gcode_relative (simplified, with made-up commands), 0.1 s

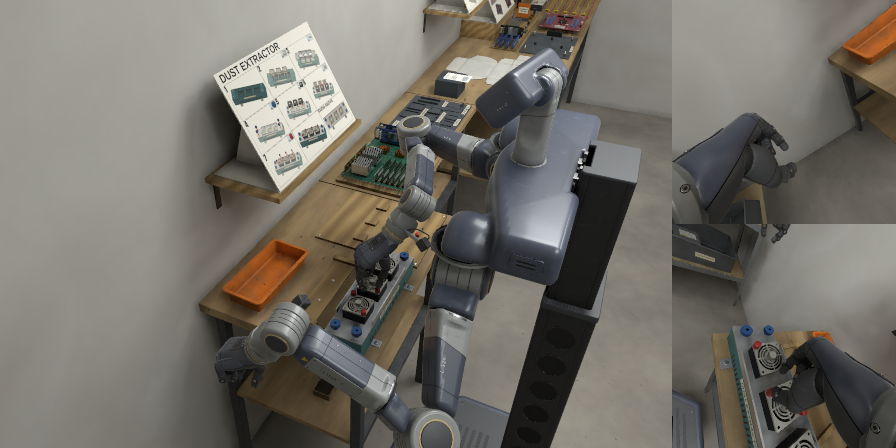R 325 63 106, 0 0 -100, 71 71 0, 11, tips 15 28 124, 15 66 126, 7 43 68, -10 41 60, -21 39 55. L 418 465 153, -1 0 -100, -100 1 1, 11, tips 15 -29 125, 15 -65 126, 7 -44 74, -10 -40 66, -21 -39 60. Base. Camera -69 1030 1064, 36 -72 -59, -90 -45 -1

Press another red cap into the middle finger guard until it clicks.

T1 G91 G1 X-0.2 Y-0.4 Z-3.6 A0.0 B0.0 C0.0 S11.2
T1 M100 (middle) -0.5 -0.4 1.9
T1 M100 (ring) 0.0 0.8 1.6
T2 G91 G1 X0.0 Y0.0 Z0.0 A0.0 B0.0 C0.0 S10.2
